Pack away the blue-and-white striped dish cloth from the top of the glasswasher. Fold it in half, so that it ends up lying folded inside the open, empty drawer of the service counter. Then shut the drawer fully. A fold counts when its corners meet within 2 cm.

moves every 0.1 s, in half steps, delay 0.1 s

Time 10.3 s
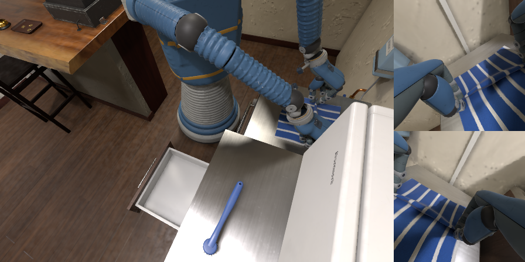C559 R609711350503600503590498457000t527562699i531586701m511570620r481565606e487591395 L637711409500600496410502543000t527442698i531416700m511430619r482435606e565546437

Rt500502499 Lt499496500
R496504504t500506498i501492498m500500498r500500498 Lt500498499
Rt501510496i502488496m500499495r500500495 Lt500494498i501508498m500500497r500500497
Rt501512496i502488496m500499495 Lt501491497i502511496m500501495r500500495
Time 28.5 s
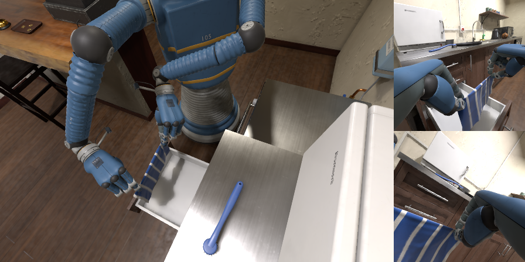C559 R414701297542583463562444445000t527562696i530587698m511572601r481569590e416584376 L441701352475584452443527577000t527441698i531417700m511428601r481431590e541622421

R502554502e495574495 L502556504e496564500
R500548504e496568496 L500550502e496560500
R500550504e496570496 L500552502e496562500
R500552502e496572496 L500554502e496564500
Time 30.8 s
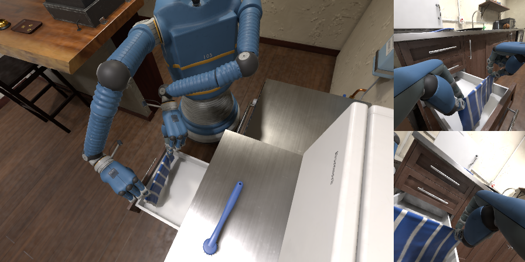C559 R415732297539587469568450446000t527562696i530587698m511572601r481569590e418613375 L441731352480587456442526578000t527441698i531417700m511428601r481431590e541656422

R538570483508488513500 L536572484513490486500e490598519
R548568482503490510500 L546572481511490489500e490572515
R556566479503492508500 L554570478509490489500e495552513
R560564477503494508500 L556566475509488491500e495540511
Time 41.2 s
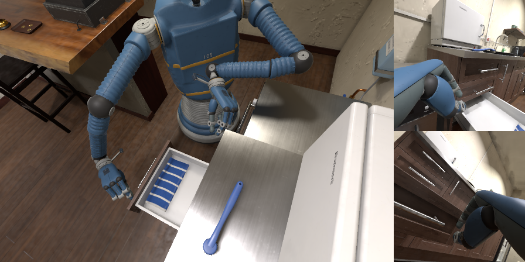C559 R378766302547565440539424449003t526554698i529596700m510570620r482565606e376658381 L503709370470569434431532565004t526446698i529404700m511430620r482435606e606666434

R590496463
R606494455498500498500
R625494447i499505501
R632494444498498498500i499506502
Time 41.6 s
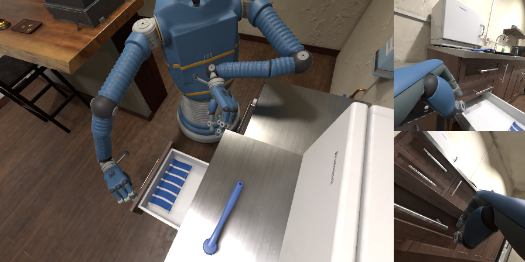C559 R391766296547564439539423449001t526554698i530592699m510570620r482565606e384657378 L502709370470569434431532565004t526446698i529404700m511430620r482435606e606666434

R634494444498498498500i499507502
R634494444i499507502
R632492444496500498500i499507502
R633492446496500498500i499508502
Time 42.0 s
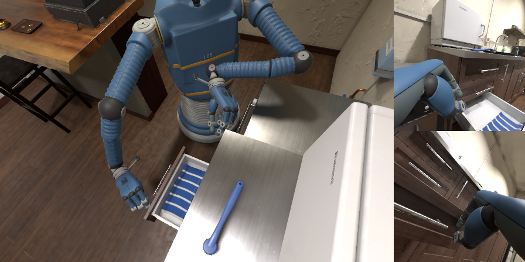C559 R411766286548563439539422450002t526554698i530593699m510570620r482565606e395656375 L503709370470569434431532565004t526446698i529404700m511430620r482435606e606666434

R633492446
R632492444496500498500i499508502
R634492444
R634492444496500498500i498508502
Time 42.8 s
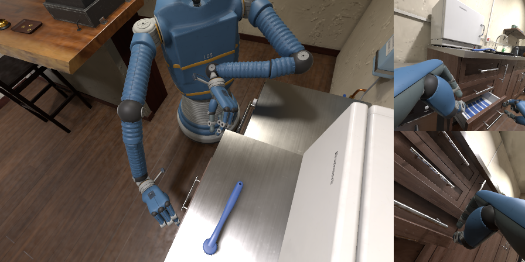C559 R451766267549561437538421452004t526554698i529597701m510570620r482565606e415661373 L503709370470569434431532565004t526446698i529404700m511430620r482435606e606666434

R598492462
R577492471
R560492477
R542492483i499503500
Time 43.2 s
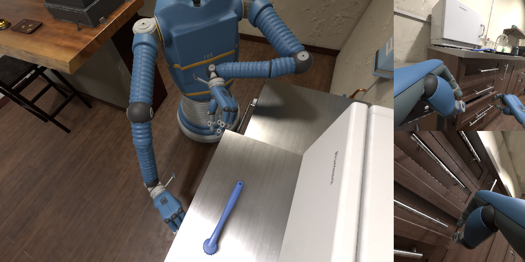C559 R466766261549560437537420453005t526554698i529599701m510570620r482565606e422664373 L503709370470569434431532565004t526446698i529404700m511430620r482435606e606665434

R529494489
R518494496i500502500
Ri500501500
R502496502i500497499
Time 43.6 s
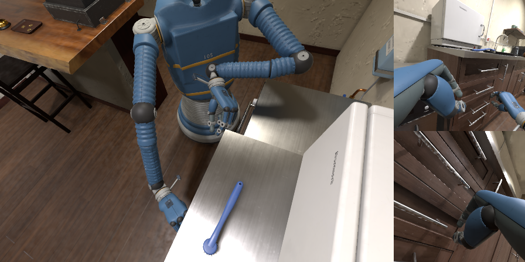C559 R471766258549559436536419453006t526554698i528600701m511570620r482565606e424665374 L503709370470569434431532565004t526446698i529404700m511430620r482435606e606666434

Ri500496499
hold
Ri500498500 L502496504
hold
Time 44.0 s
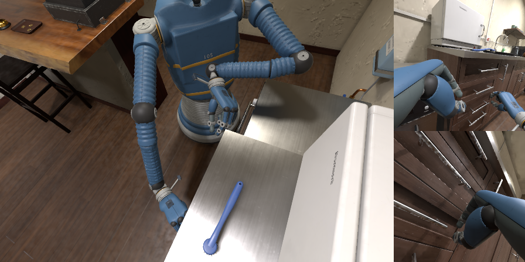C559 R471766258549559436536419453004t526554698i529597700m511570620r482565606e424666374 L503709370470569434431532565004t526446698i529404700m511430620r482435606e606666434

hold
R498492504
L500498502
hold
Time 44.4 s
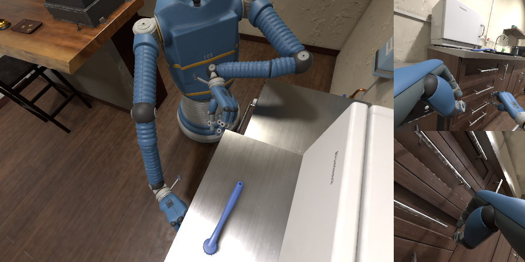C559 R471765258549559436536419453004t526554698i529596700m511570620r482565606e424665374 L503709370470569434431532565004t526446698i529404700m511430620r482435606e606665434

hold
R500496502
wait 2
R479492512
R456488521
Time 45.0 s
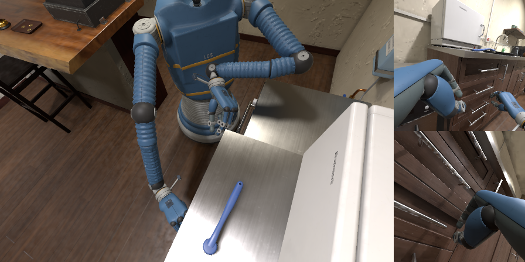C559 R470765259549559436536419453004t526554698i529596700m511570620r482565606e424665373 L503709370470569434431532565004t526446698i529404700m511430620r482435606e606666434

R430482534
R417474544 L500496502
R416456556502500502500
R421440566506502503500
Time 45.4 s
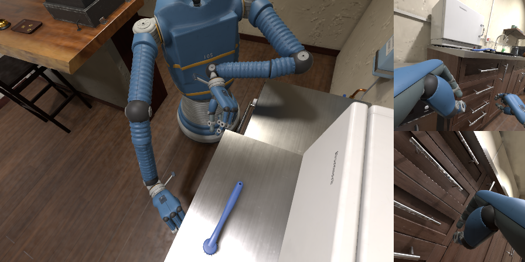C559 R458763265548559435536419453004t526554698i529596700m511570620r482565606e418658372 L503709370470569434431532565004t526446698i529404700m511430620r482435606e606665434

R434426570507504505500
R442426569509504505500
R453432562508502503500
R462444551506500503500
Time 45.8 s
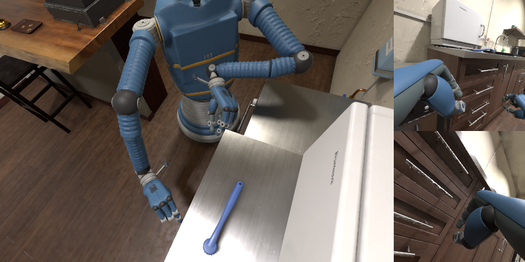C559 R448752276544563436536422449004t526554698i529596700m511570620r482565606e413639371 L503709370470569434431532565004t526446698i529404700m511430620r482435606e606665434

R474462533504500502500
hold
R497490508502498500500
hold
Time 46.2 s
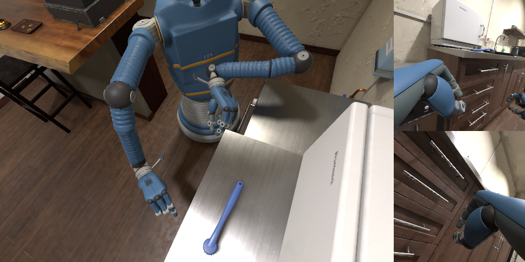C559 R445748280543564437537423447004t526554698i529596700m511570620r482565606e412632372 L503709370470569434431532565004t526446698i529404700m511430620r482435606e606665434

hold
hold
R500494502
hold
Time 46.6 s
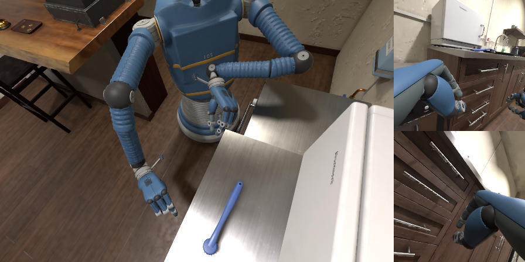C559 R445748280544564437537423447004t526554698i529596700m511570620r482565606e412632372 L503709370470569434431532565004t526446698i529404700m511430620r482435606e606665434

hold
hold
hold
hold
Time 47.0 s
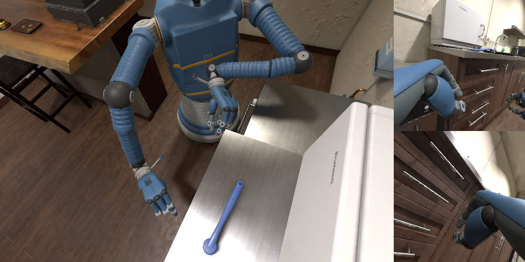C559 R445748280544564437537423447004t526554698i529596700m511570620r482565606e412632372 L503709370470569434431532565004t526446698i529404700m511430620r482435606e606665434

done
